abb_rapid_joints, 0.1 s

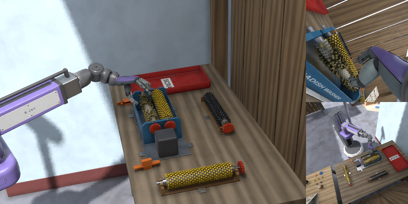R joints -5 94 56 -63 -57 39, 715 -106 141, 15 -64 -75, 85 -31 43, 55, tips 15 13 122, 21 83 123, 4 83 123, -13 83 119, -27 85 106. Torso joints 510. Base. Camera -60 -1506 1042, 44 75 -50, 83 -55 -8
MoveAbsJ [-4.9,94.5,55.6,-62.8,-57.4,39.1], vmax, fine, tool0;
g_MoveTo 54.9;
Set_thumb [14.8,12.8,121.9];
Set_index [20.7,82.8,122.8];
Set_middle [3.8,82.6,122.5];
Set_ring [-12.6,83.3,119.1];
Set_little [-27.3,84.6,105.6];
Set_torso [510.1];
Set_base [0.0,0.0,0.0];

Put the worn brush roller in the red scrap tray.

MoveAbsJ [-5.4,93.6,58.9,-64.6,-58.2,42.9], vmax, fine, tool0;
g_MoveTo 55.4;
Set_thumb [14.9,12.9,121.9];
Set_index [21.0,83.0,122.8];
Set_middle [3.8,82.1,122.6];
Set_ring [-12.6,83.4,119.1];
Set_little [-27.3,84.8,105.5];
Set_base [0.0,0.2,0.0];
